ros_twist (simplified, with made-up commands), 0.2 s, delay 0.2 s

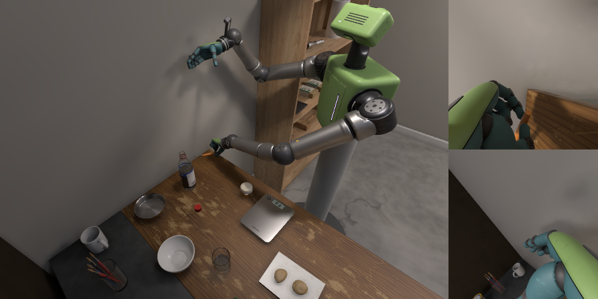R 650 -133 604, 26 90 -34, 97 -26 4, 96, tips 15 -12 123, 21 106 124, 4 106 125, -13 107 122, -28 104 102. L 641 -164 47, 56 1 -83, -6 100 -3, 2, tips 18 -34 106, 19 -57 108, 6 -44 64, -10 -41 57, -22 -41 52. Camera 621 888 1012, -3 -75 -67, -100 8 -5

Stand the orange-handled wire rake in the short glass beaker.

right_twist: {linear: {x: 0.000, y: 0.000, z: 0.000}, angular: {x: 0.00, y: 0.00, z: 0.00}}
right_gripper: {position: 0.096}
right_thumb: {thumb_x: 0.000, thumb_y: 0.000, thumb_z: 0.000}
right_index: {index_x: 0.000, index_y: 0.000, index_z: 0.000}
right_middle: {middle_x: 0.000, middle_y: 0.000, middle_z: 0.000}
right_ring: {ring_x: 0.000, ring_y: 0.000, ring_z: 0.000}
right_little: {little_x: 0.000, little_y: 0.000, little_z: 0.000}
left_twist: {linear: {x: -0.004, y: 0.231, z: 0.069}, angular: {x: -0.54, y: 0.19, z: 0.58}}
left_gripper: {position: 0.000}
left_thumb: {thumb_x: 0.000, thumb_y: -0.009, thumb_z: -0.004}
left_index: {index_x: 0.002, index_y: 0.010, index_z: -0.008}
left_middle: {middle_x: 0.000, middle_y: 0.000, middle_z: -0.007}
left_ring: {ring_x: 0.004, ring_y: -0.004, ring_z: -0.008}
left_little: {little_x: 0.004, little_y: 0.000, little_z: -0.007}
